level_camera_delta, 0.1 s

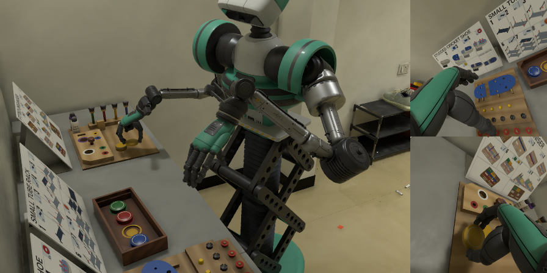R -316 769 1444, -1 100 0, -100 -1 -5, 48, tips 15 11 124, 24 74 125, 6 74 125, -10 43 56, -22 42 51. L -2 530 832, 0 100 0, 76 0 65, 96, tips 15 12 123, 21 -106 124, 4 -106 125, -13 -107 122, -28 -104 102. Base. Camera 844, 0 46 89, 100 1 0

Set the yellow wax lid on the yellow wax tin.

R493496506501506499485t501511499i499494499m500495499r500500500l500500500 L500500500
